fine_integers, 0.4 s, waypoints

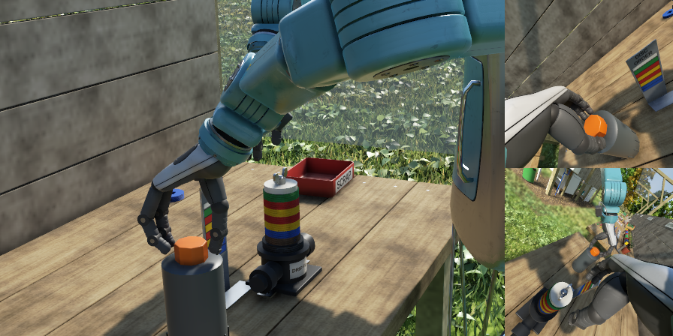R 433 -11 224, 0 0 -100, 26 97 0, 69, tips 15 5 125, 21 88 126, 4 89 125. L 493 231 165, 0 0 -100, -99 14 0, 48, tips 15 -15 125, 21 -79 126, 3 -77 125. Base. Camera 262 1017 509, 18 -94 -30, -98 -17 -5
43320,-1133,22423,-4135,-31107,-1,6905,1533,452,12470,2110,8829,12588,413,8885,12518,49313,23133,16459,-20621,23673,39,4784,1533,-1538,12452,2117,-7932,12562,340,-7713,12484,0,0,0

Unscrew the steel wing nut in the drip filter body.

43243,-1131,22421,-4181,-31155,-109,6859,1537,434,12468,2106,8850,12587,411,8892,12527,49318,23160,16467,-20623,23671,42,5204,1530,-1283,12428,2117,-8031,12562,439,-8021,12535,-46,-12,-4
